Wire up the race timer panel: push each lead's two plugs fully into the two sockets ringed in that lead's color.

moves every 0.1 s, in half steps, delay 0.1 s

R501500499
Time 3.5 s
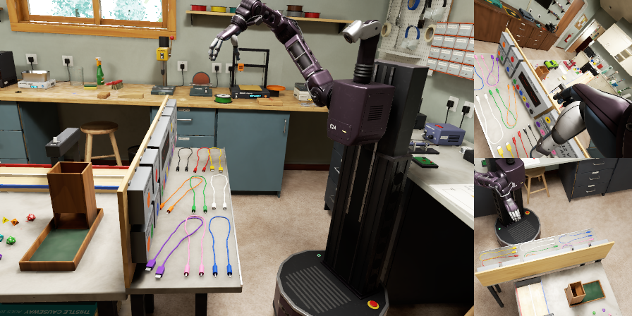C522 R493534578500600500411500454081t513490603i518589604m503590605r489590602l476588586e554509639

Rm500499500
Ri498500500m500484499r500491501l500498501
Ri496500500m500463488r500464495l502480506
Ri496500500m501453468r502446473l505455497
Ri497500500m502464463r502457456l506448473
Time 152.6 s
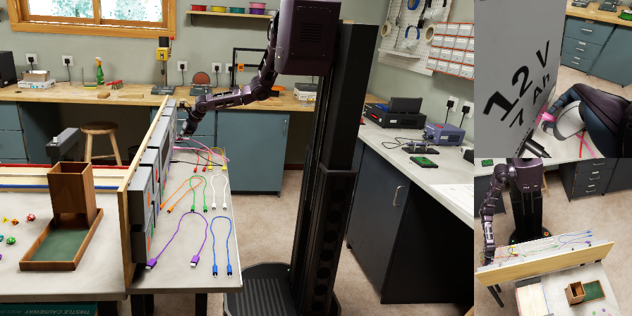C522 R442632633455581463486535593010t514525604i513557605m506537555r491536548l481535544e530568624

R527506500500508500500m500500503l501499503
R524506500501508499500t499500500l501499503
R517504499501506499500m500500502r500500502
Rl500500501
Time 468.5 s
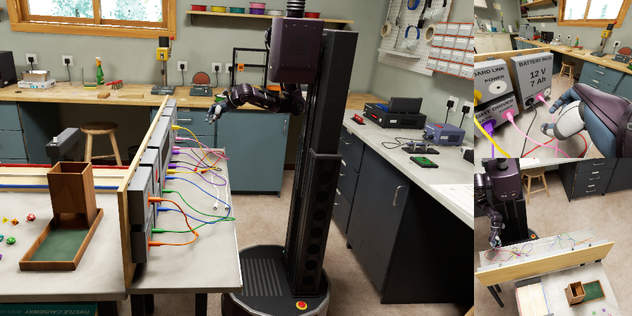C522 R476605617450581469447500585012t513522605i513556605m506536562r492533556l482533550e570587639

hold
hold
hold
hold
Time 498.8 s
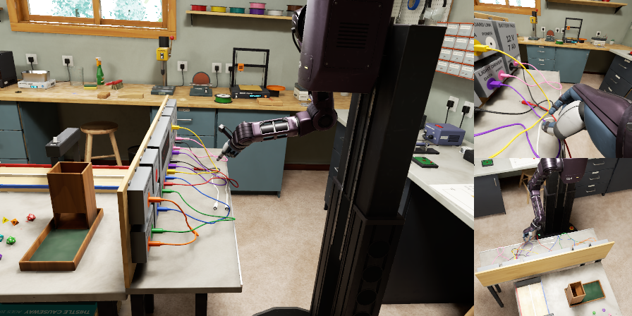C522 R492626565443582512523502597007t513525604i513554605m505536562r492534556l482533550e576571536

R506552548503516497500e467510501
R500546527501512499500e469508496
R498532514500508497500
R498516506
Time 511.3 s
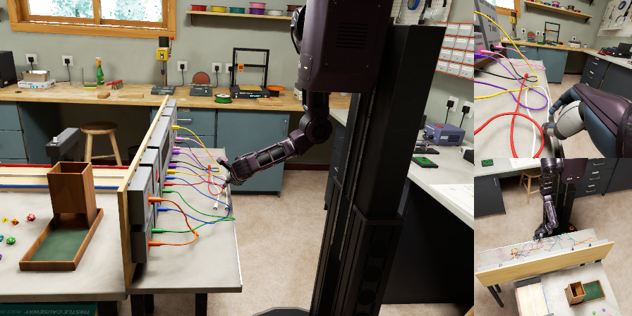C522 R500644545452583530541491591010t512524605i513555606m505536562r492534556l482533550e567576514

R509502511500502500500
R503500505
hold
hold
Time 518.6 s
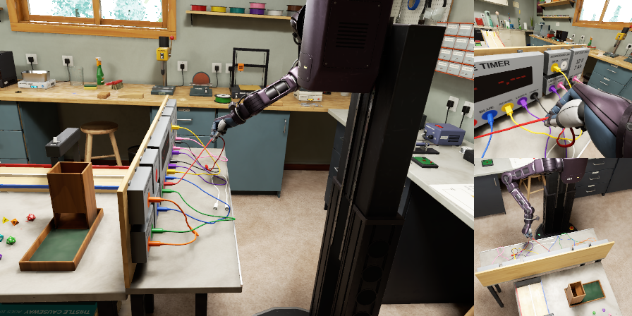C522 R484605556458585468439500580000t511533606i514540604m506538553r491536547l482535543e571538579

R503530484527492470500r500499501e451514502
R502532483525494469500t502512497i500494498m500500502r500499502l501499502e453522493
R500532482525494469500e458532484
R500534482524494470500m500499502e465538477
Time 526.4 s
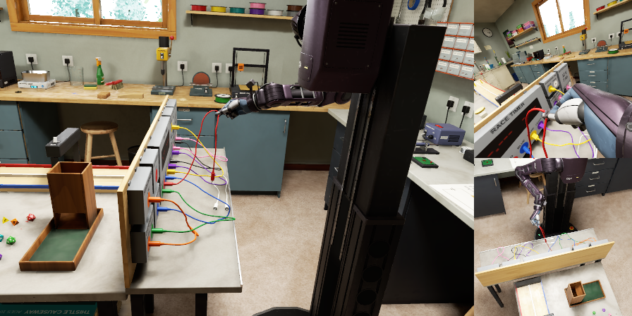C522 R490578541422556473468501595000t523541604i515539604m505537557r492534551l482534546e595551555

hold
hold
hold
hold
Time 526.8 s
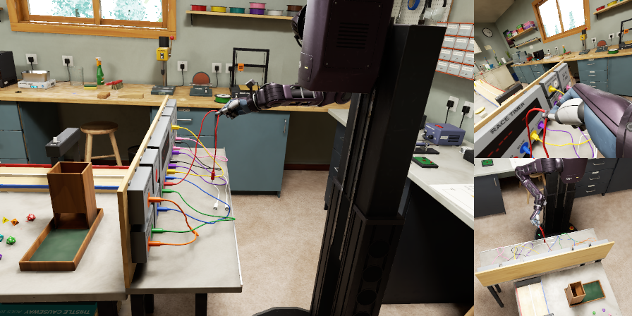C522 R490578541422556473468501595000t523541604i515539604m505537557r492534551l482534546e595551555

hold
hold
hold
hold
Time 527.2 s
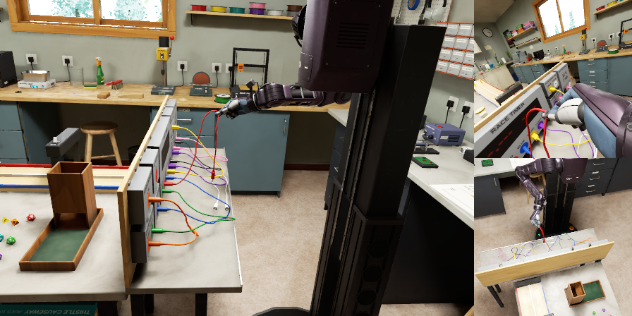C522 R490578541422556473468501595000t523541604i515539604m505537557r492534551l482534546e595551555

hold
hold
hold
hold
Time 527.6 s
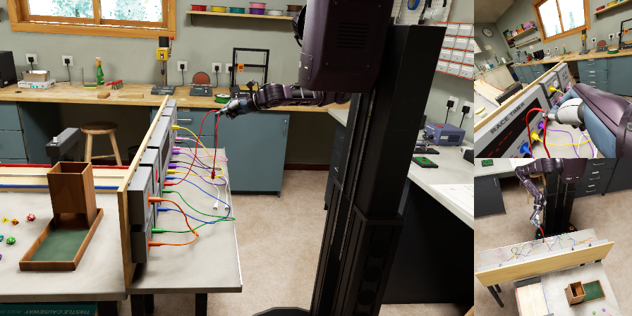C522 R490578541422556473468501595000t523541604i515539604m505537557r492534551l482534546e595551555

hold
hold
hold
hold
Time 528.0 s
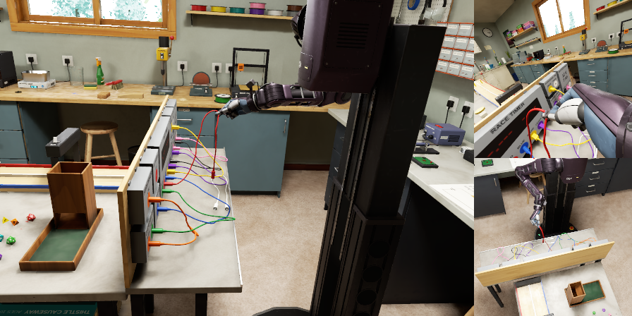C522 R490578541422556473468501595000t523541604i515539604m505537557r492534551l482534546e595551555

B500502500
B500510500
B500524500
B500538500
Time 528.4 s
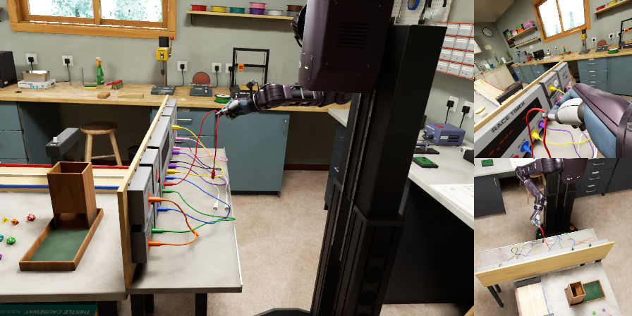C522 R490578540422556472467501595000t523541604i515539604m505537557r492534551l482534546e595551554

B500549499
B500557499
B500562499
B500562500
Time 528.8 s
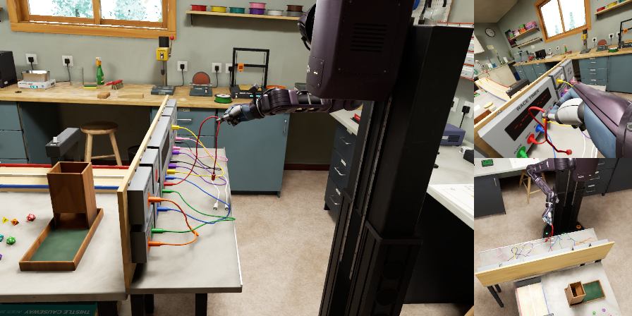C522 R492578517422556473468501595000t523541604i515539604m505537557r492534551l482534546e596552534

B500558500
B500552500
B500541499
B500531499
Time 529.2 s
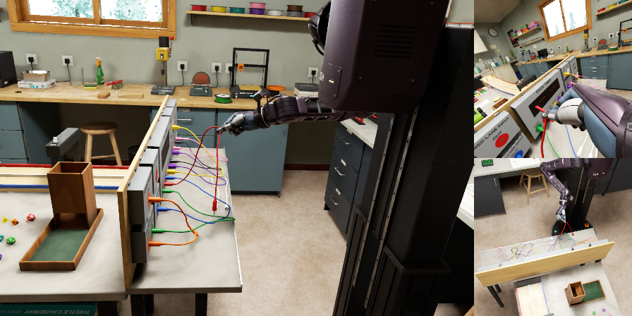C522 R494578492422556473468500595000t523541604i515539604m505537557r492534551l482534546e598551509

B500517500
hold
hold
hold
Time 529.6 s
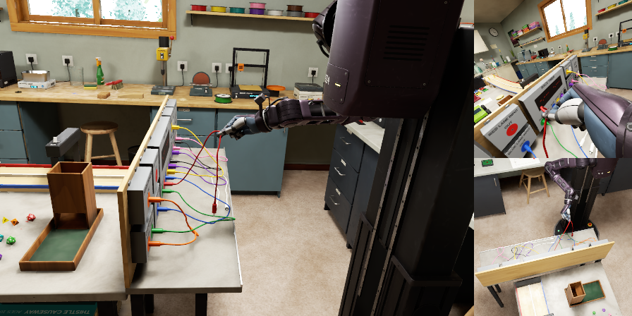C522 R495578486422556473468500595000t523541604i515539604m505537557r492534551l482534546e599551501

hold
hold
hold
hold
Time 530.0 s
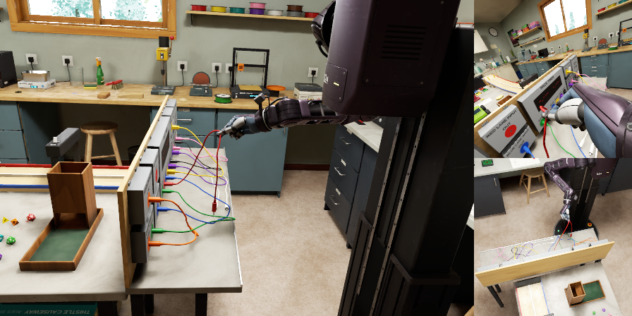C522 R495578487422556473468501595000t523541604i515539604m505537557r492534551l482534546e599551501

hold
hold
R498504487
R497508473500498500500
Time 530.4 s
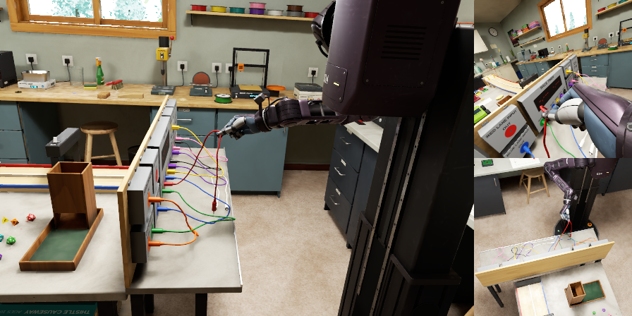C522 R495578487422556473468501595000t523541604i515539604m505537557r492534551l482534546e599551501

R496512465500496500500
R496514462501494501500
R496516459500494500500
R496516459e493518481
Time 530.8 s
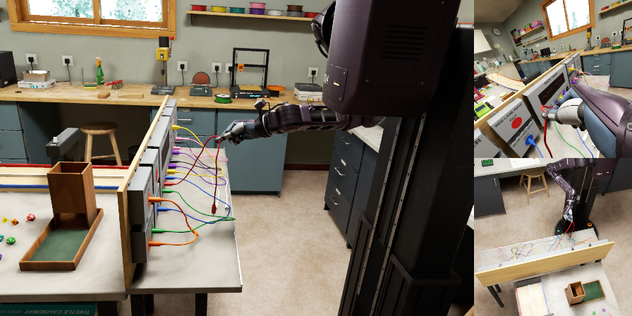C522 R494581481422556471465500594000t523541604i515539604m505537557r492534551l482534546e599555497

R496516459501496499500
R496518459501494499500
R496518462
R498520469501496499500
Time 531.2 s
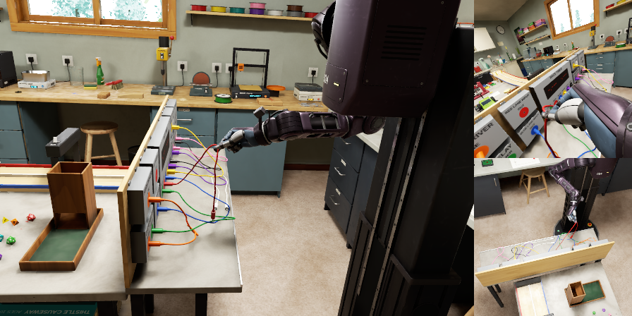C522 R494584473424556469462500593000t522541604i515539604m505537557r492534551l482534546e598558492

R498522475503496497500
R499522477503496497500
R499524480501496496500
R500522482501498496500
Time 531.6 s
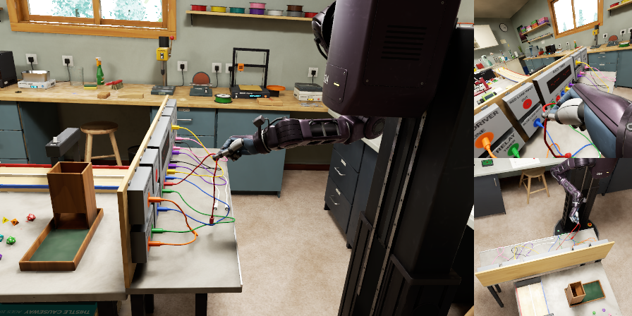C522 R493589468425558468460500592000t522541604i515539604m505537557r492534551l482534546e597561488

R502524483501498496500
R502524483501498496500e494504495
R499522486501498496500
R498516487503498497500
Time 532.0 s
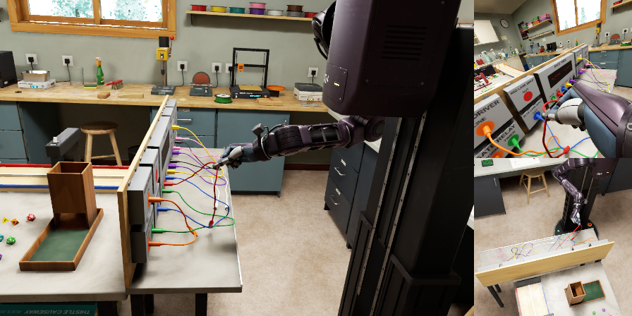C522 R494593465427560467459500591000t522541604i515539604m505537557r492534551l482534546e597562485

R499510492
R500504494
R500502497
hold
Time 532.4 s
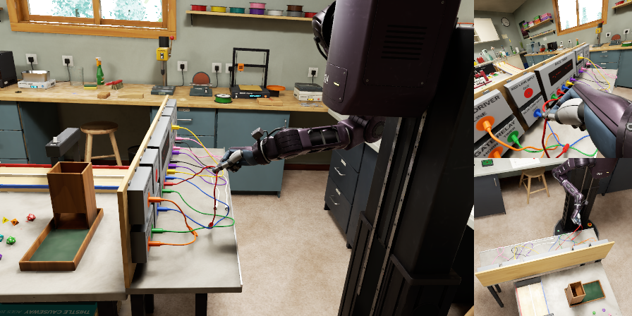C522 R494595464428561467458500591000t522541604i515539604m505537557r492534551l482534546e596563485

hold
R496492496
R493484496499502501500
R488476495499502504500
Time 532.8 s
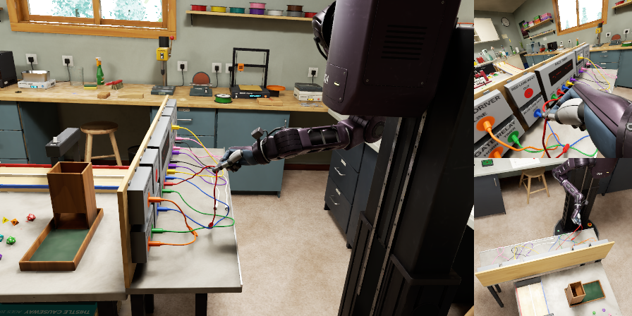C522 R494595464428561467458500591000t522541604i515539604m505537557r492534551l482534546e596563485

R487472497498504506500
R486468495498504506500
R486468495498502506500
R488474495499502504500e490504505
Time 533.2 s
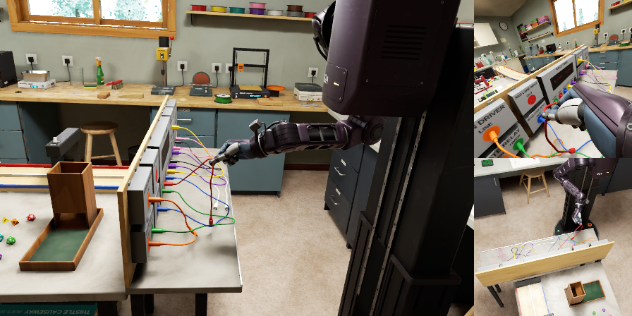C522 R491589464425558468461500592000t522541604i514540604m505537557r492534551l482534546e595564483

R491478495499502504500t491504499
hold
R498492493
R501494493
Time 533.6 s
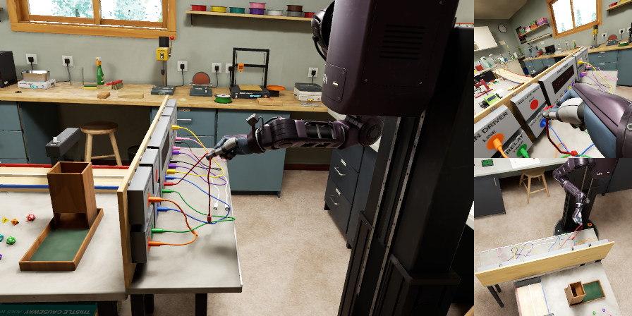C522 R489586464424557469462500593000t522542604i514541605m505537557r492534551l482534546e593565483

R504496493
R506504490501498499500
R510514485503496497500
R517526481502494494500
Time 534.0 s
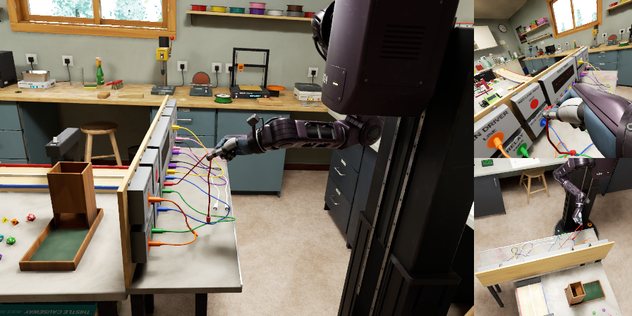C522 R490587463424557468462500592000t522542604i514541605m505537557r492534551l482534546e593565483

R523532477504494493500
R527534481505496491500
R532532488505496491500
R537532495504498493500e522486506
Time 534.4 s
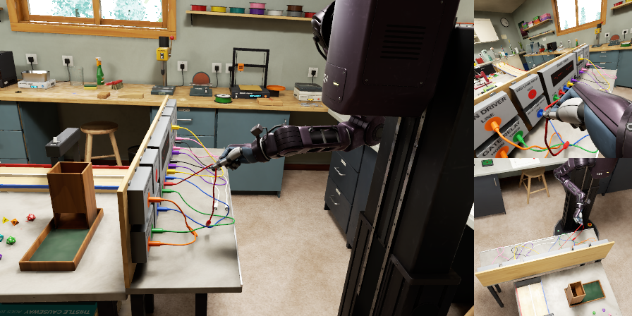C522 R494593461428562468459500591000t522542604i514541605m505537557r492534551l482534546e596564482

R538528499504498493500e523484507
R533524499504500493500e520484504
R525518498502500494500e517486502
R515512498e510492501
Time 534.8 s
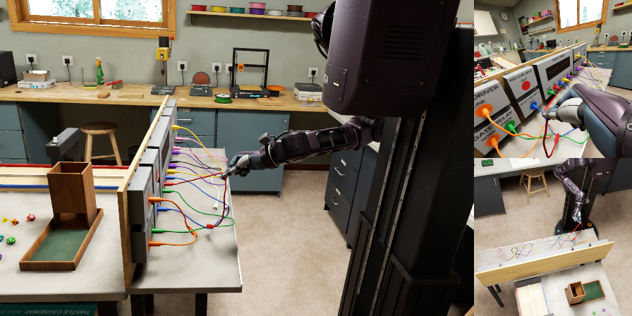C522 R500598461432566469459500591000t522542604i514541605m505537557r492534551l482534546e600561482

R508506497
hold
hold
hold
R499490501
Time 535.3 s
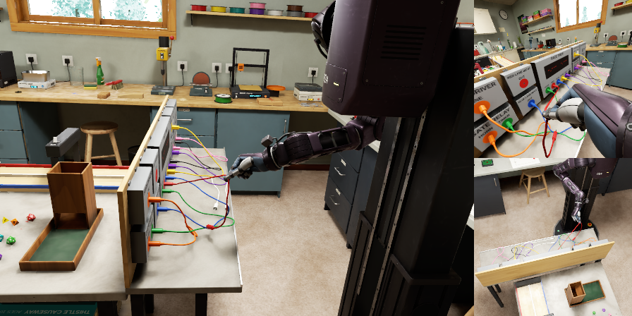C522 R502600461432567469459500591000t522542604i514541605m505537557r492534551l482534546e601560482

R495482509500500503500
R491470519498502506500
R487462526498504509500
R486458531498504509500
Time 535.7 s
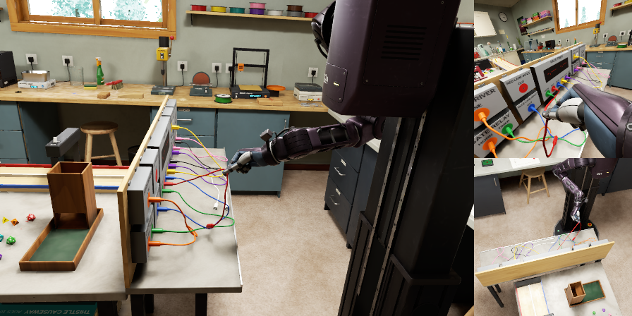C522 R500595464430565469460500591000t522542604i514541605m505537557r492534551l482534546e601560484

R485458532496506510500
R485458529496506510500e496490526
R485458529498504509500
R483458531498504509500
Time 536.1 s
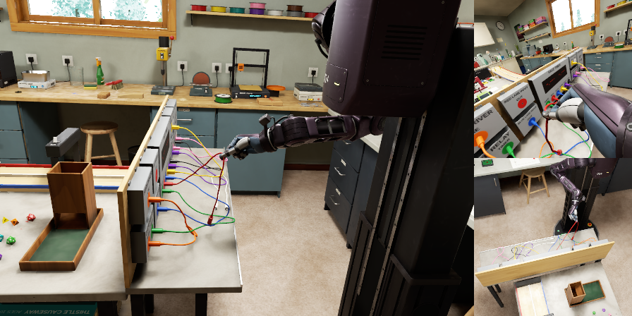C522 R498587471425559470463500593000t522542604i514541605m505537557r492534551l482534546e601558488

R485460529498504509500
R486466522498504509500
R490476515498504506500
R493484507
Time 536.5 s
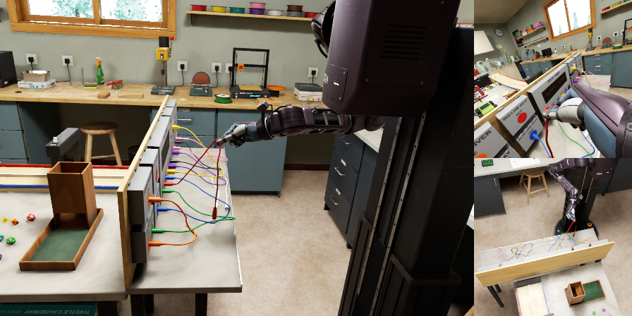C522 R495579477421554471465500594000t522542604i514541605m505537557r492534551l482534546e599556493

hold
R502502494501498499500
R505508488
R508512485503496497500
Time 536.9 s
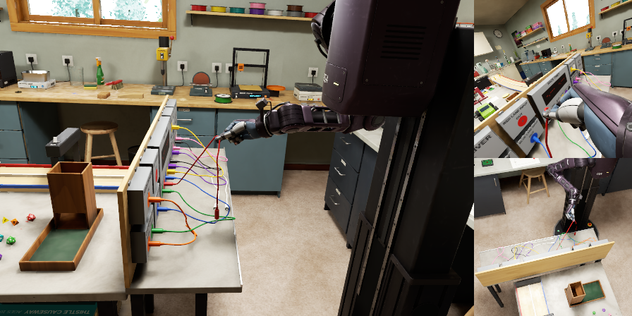C522 R494579477421554471465500594000t522542604i514541605m505537557r492534551l482534546e599556494

R507512483503496497500
R507514483502496494500
R507514483502496494500e500500503
R507514483502496494500e499500504
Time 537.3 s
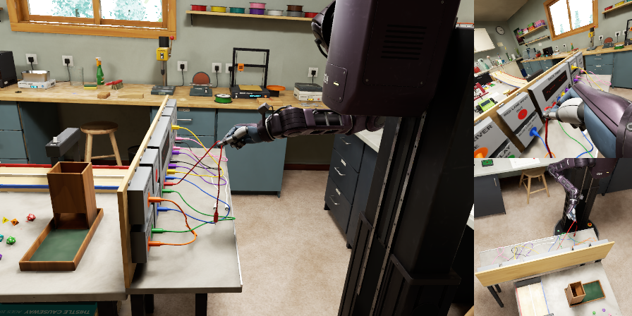C522 R496582475424557470463500593000t522542604i514541605m505537557r492534551l482534546e600556492

R506514484502496494500
R505514483504496493500
R503516481504494493500
R500518482505494491500
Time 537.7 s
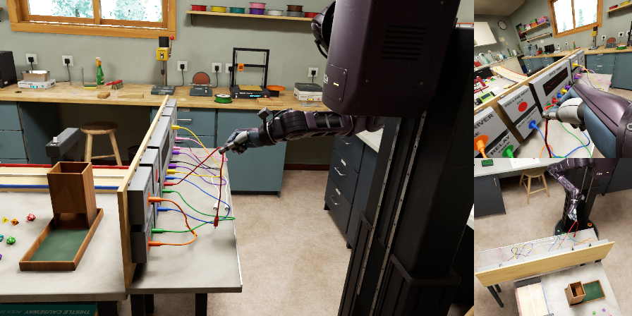C522 R497585472427561469460500592000t522542604i514541605m505537557r492534551l482534546e599557493

R497518482505494491500
R497516482505496488500
R497518482505496488500
R500520482505494488500
